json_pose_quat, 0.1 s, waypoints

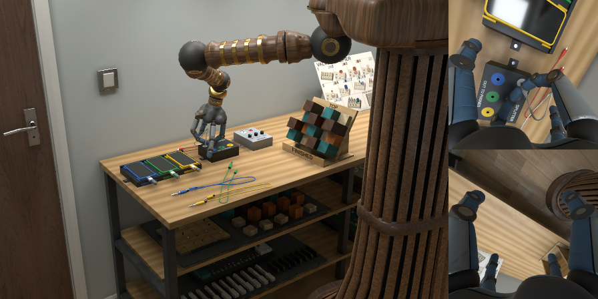R 411 -496 283, 0 0 -100, 0 100 0, 195, tips 0 -110 179, 109 0 179, 0 109 179, -109 0 179. L 678 446 55, 6 24 -97, 18 95 25, 3, tips 0 10 163, 115 0 177, 1 -12 163, -116 0 177. Base. Camera -1330 1166 938, 85 -34 -39, -38 -93 -1
{"right": {"position": [0.411, -0.496, 0.283], "rotation": [0.001, 0.000, -1.000, 0.000], "gripper": 0.195, "thumb": [0.000, -0.110, 0.179], "index": [0.109, 0.000, 0.179], "middle": [0.000, 0.109, 0.179], "ring": [-0.109, 0.000, 0.179]}, "left": {"position": [0.678, 0.446, 0.055], "rotation": [0.021, 0.094, 0.988, 0.123], "gripper": 0.003, "thumb": [0.000, 0.010, 0.163], "index": [0.115, 0.000, 0.177], "middle": [0.001, -0.012, 0.163], "ring": [-0.116, 0.000, 0.177]}, "base": [0.000, 0.000, 0.000]}

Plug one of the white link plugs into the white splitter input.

{"right": {"position": [0.411, -0.497, 0.283], "rotation": [0.000, 0.000, -1.000, 0.000]}, "left": {"position": [0.678, 0.445, 0.053], "rotation": [0.076, 0.097, 0.991, 0.057], "gripper": 0.000, "thumb": [0.000, -0.004, 0.152], "middle": [0.000, 0.011, 0.142], "ring": [-0.115, 0.000, 0.177]}}
